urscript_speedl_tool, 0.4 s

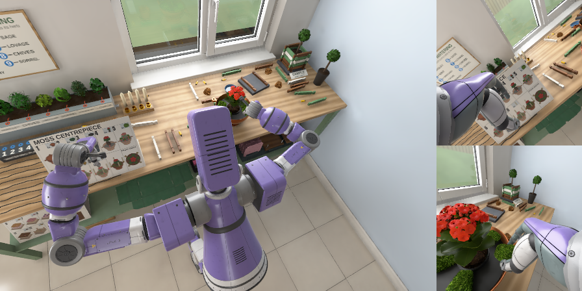R 259 976 867, -29 90 33, 74 0 67, 21, tips 15 22 124, 15 71 125, 7 45 66, -10 41 59. L -402 813 436, 0 100 0, 29 0 -96, 33, tips 15 -14 124, 15 -80 125, 7 -44 74, -10 -40 66. Base. Camera 1947, 8 84 53, 100 -9 0

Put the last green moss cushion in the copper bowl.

speedl(in_tool([0.006, -0.004, 0.106, 0.00, 0.00, 0.00]), a=5) # right
rq_move(239) # right
set_thumb([0.000, 0.000, 0.000]) # right
set_index([0.000, 0.000, 0.000]) # right
set_middle([0.000, 0.000, 0.000]) # right
set_ring([0.000, 0.000, 0.000]) # right
speedl(in_tool([0.000, 0.000, 0.000, 0.00, 0.00, 0.00]), a=5) # left
rq_move(167) # left
set_thumb([0.000, 0.000, 0.000]) # left
set_index([0.000, 0.000, 0.000]) # left
set_middle([0.000, 0.000, 0.000]) # left
set_ring([0.000, 0.000, 0.000]) # left
set_base([0.000, 0.000, 0.000])
